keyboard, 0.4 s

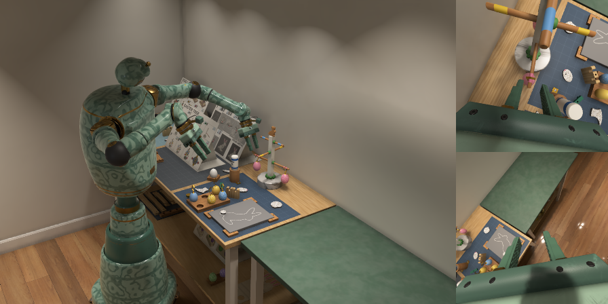R -89 900 1869, 59 80 -15, -25 1 -97, 46. L 143 1191 2558, 31 89 -34, -74 0 -67, 35. Base. Camera 1368, 0 43 90, 100 0 0

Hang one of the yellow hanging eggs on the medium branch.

L> a27 r15 s8 i5 e12
